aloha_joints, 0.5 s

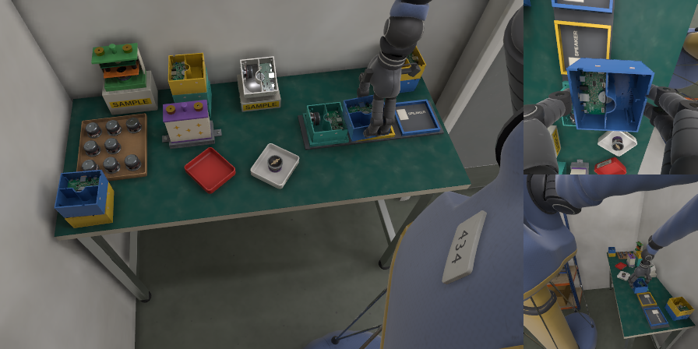R joints 60 113 -107 132 -42 -17 -16, 220 -618 138, 7 5 -100, -41 91 2, 92, tips 0 -60 177, 15 55 178, -15 55 178. Torso joints 894. Base. Camera 286 126 980, 15 -50 -85, -96 -27 -1
[1.049, 1.967, -1.874, 2.304, -0.740, -0.300, -0.275, 0.61, 0.000, -0.060, 0.177, 0.015, 0.055, 0.178, -0.015, 0.055, 0.178, 0.894, 0.000, 0.000, 0.000]

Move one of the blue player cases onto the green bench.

[1.011, 1.747, -1.972, 2.329, -0.603, -0.416, -0.779, 0.51, 0.000, -0.049, 0.177, 0.015, 0.045, 0.178, -0.015, 0.045, 0.178, 0.894, 0.000, 0.000, 0.000]
